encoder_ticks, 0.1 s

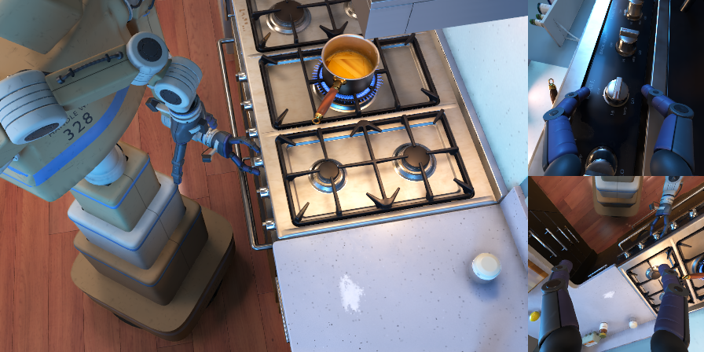R joints 142 -14 -118 78 -56 58 98, 347 3 1243, 0 0 -100, 0 100 0, 126, tips 0 -74 146, 0 74 147. L joints -2 -2 -16 24 30 71 38, 350 236 823, 99 -12 10, 7 -23 -97, 77, tips 0 47 146, 0 -47 147. Torso joints 629. Camera 764 -448 2270, -23 40 -89, 89 46 -2
3669,1884,703,2940,1408,2703,3159,126,0,-74,146,0,74,147,2030,2023,1861,2319,2386,2861,2476,77,0,47,146,0,-47,147,629

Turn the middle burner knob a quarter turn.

3669,1884,704,2941,1408,2702,3160,126,0,-74,146,0,74,147,2000,2024,1839,2360,2422,2842,2495,83,0,52,146,0,-48,147,629
